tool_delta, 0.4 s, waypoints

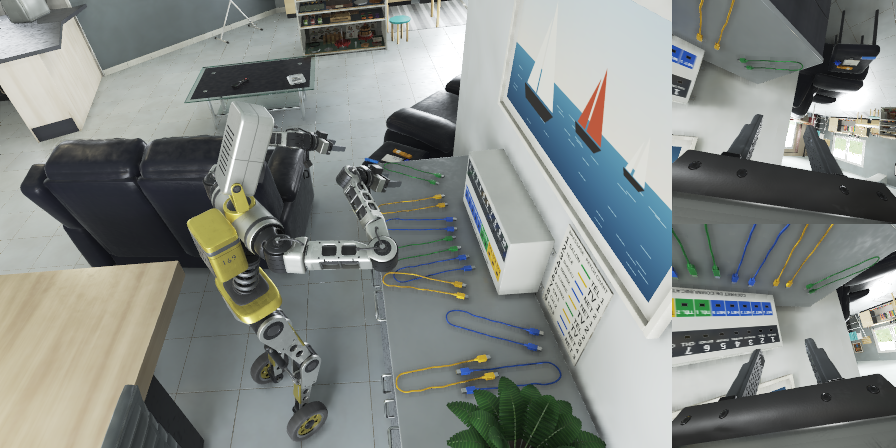R 103 904 1206, 71 49 51, -59 0 81, 55. L -86 907 1463, 70 50 51, -59 0 81, 55. Base. Camera 2114, -7 67 74, 99 10 0

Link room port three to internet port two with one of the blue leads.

R500500500 L500500500 B611500502
